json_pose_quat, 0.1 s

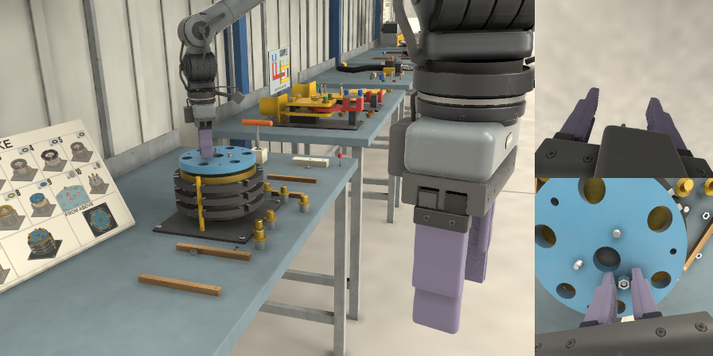R 73 -664 186, 0 0 -100, 63 78 0, 22. L 599 129 332, 0 0 -100, -100 -9 0, 64. Base. Camera 927 234 523, -73 -60 -32, -63 78 -3
{"right": {"position": [0.073, -0.664, 0.186], "rotation": [0.002, -0.334, -0.942, 0.002], "gripper": 0.022}, "left": {"position": [0.599, 0.129, 0.332], "rotation": [0.000, -0.738, 0.675, -0.001], "gripper": 0.064}, "base": [0.000, 0.000, 0.000]}

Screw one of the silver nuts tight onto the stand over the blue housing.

{"right": {"position": [0.074, -0.665, 0.186], "rotation": [0.001, -0.114, -0.994, 0.002]}, "left": {"position": [0.600, 0.129, 0.332]}}
